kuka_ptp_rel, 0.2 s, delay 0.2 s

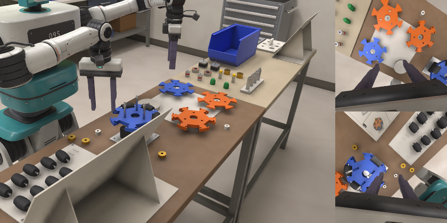R joints 98 18 -85 108 -81 95 -30, 367 -18 998, 1 1 -100, -87 -50 -1, 55. L joints 122 70 -105 105 -75 102 -112, 409 373 1052, 0 0 -100, 54 -84 0, 87. Torso joints 358. Base. Camera 1008 -764 1520, -41 78 -48, 87 49 6

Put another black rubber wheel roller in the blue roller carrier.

R: PTP_REL {A1 -0.55, A2 8.32, A3 -2.49, A4 6.19, A5 -1.40, A6 -2.37, A7 6.83}
L: PTP_REL {A1 0.06, A2 -0.01, A3 0.03, A4 -0.04, A5 0.04, A6 0.08, A7 -0.02}
